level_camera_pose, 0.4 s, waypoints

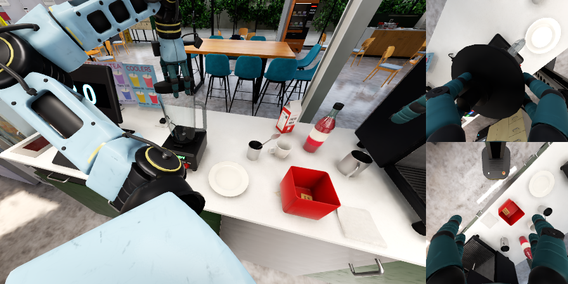R 302 104 113, 0 100 0, -52 0 85, 112, tips 19 -66 131, 19 66 131, -19 66 131, -19 -66 131. L -120 190 466, -7 99 13, 47 15 -87, 79, tips 19 46 131, 19 -49 131, -19 -48 130, -19 47 132. Camera 568, 0 70 72, 100 0 0
R576526278500600500448500585112t500500500i500500500m500500500r500500500 L470548367493599513547515413079t500500500i500500500m500500500r500500500

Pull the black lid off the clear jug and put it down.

L491543378491598516546519413064t499469496i501548491m501549490r501455490
